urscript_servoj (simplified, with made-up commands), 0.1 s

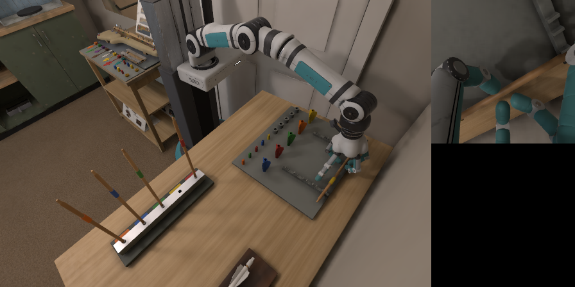R joints 9 65 43 1 62 -6, 830 -110 27, 17 -1 -99, 98 -5 17, 19, tips 0 -18 133, 111 -36 131, 10 14 132, -11 14 133, -113 -37 129. Torso joints 580. Base. Camera 837 -693 718, -49 42 -76, 74 66 -11
servoj([0.1495, 1.1266, 0.7552, 0.0231, 1.0865, -0.1055])
rq_move(224)
set_thumb([0.000, -0.018, 0.133])
set_index([0.111, -0.036, 0.131])
set_middle([0.010, 0.014, 0.132])
set_ring([-0.011, 0.014, 0.133])
set_little([-0.113, -0.037, 0.129])
set_torso([0.580])
set_base([0.000, 0.000, 0.0000])

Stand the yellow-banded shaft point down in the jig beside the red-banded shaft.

servoj([0.1501, 1.1385, 0.7488, 0.0233, 1.0800, -0.1063])
set_index([0.113, -0.036, 0.129])
set_middle([0.010, 0.013, 0.132])
set_ring([-0.011, 0.014, 0.132])
set_base([0.000, 0.000, -0.0002])
